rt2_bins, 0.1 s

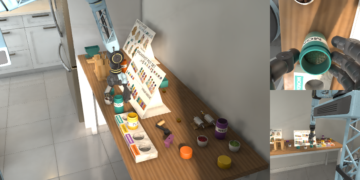R 696 1 87, 0 0 -100, 100 -9 0, 56, tips 0 -40 176, 30 38 178, 0 40 178, -30 38 178. Base. Camera 144 -1331 969, 39 78 -50, 89 -46 -3

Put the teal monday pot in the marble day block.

0 128 128 128 128 128 128 191 128 133 127 128 125 128 128 125 128 128 125 128 128 128 128
